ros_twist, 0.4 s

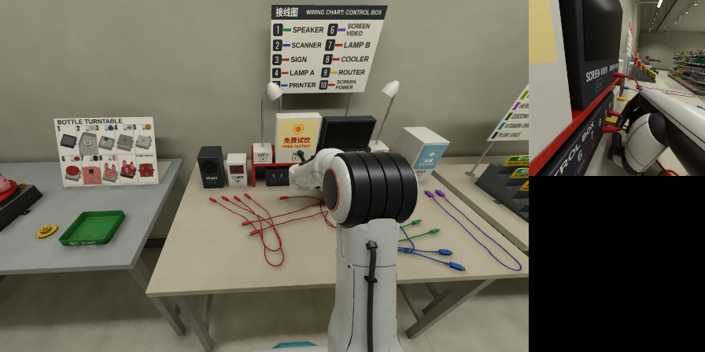R 731 -190 30, 53 -22 -82, -4 -97 23, 0, tips 24 53 153, 27 80 156, 9 61 100, -14 56 88, -31 57 80. Base. Head -3 37. Camera 28 152 622, 80 -4 -60, -5 -100 0

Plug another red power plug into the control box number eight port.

twist: {linear: {x: 0.000, y: 0.000, z: 0.000}, angular: {x: 0.00, y: 0.00, z: 0.00}}
gripper: {position: 0.005}
thumb: {thumb_x: 0.001, thumb_y: -0.004, thumb_z: 0.001}
index: {index_x: 0.000, index_y: 0.002, index_z: 0.000}
middle: {middle_x: -0.001, middle_y: 0.003, middle_z: 0.013}
ring: {ring_x: 0.000, ring_y: 0.002, ring_z: 0.009}
little: {little_x: 0.002, little_y: -0.001, little_z: 0.006}
cmd_vel: {linear: {x: 0.000, y: 0.000}, angular: {z: 0.000}}
head: {pan: 0.00, tilt: 0.00}
